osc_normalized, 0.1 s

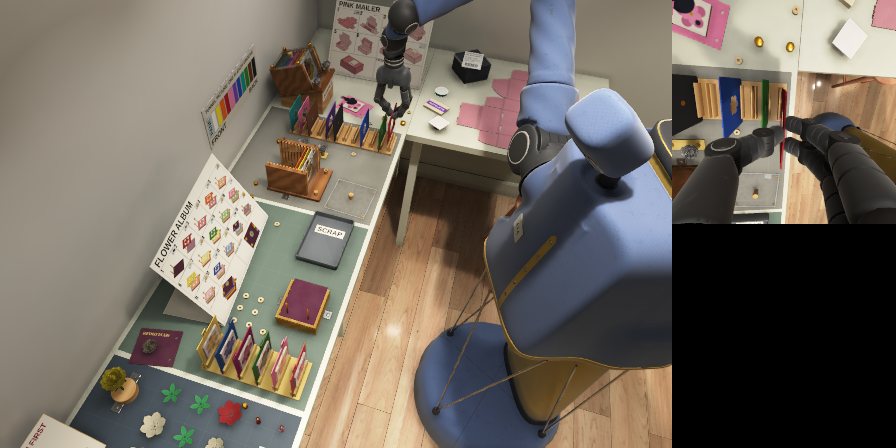R 391 -640 168, -8 3 -100, -94 33 9, 0, tips 0 -10 176, 15 9 177, -15 9 177. Base. Camera 626 655 1204, -2 -62 -78, -100 3 1

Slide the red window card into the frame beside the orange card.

[0.031, 0.064, 0.120, 0.000, 0.000, 0.000, 1.00, 0.000, 0.000, 0.000, 0.000, 0.000, 0.000, 0.000, 0.000, 0.000, 0.000, 0.000, 0.000]
